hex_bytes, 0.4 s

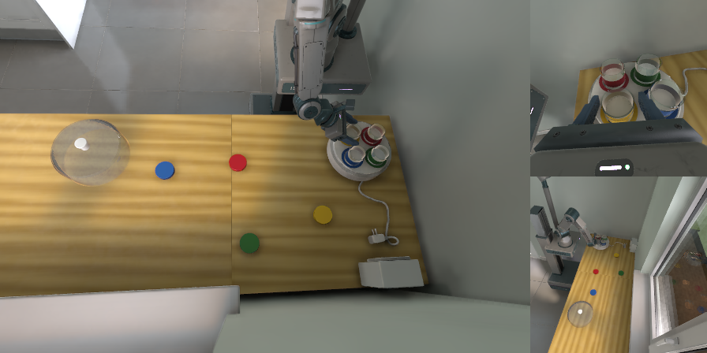R 350 740 432, 82 56 -5, -6 0 -100, 70. Camera 827, 7 94 34, 100 -8 0

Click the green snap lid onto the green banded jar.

9BF9CA4DB6A37F58ED5CA
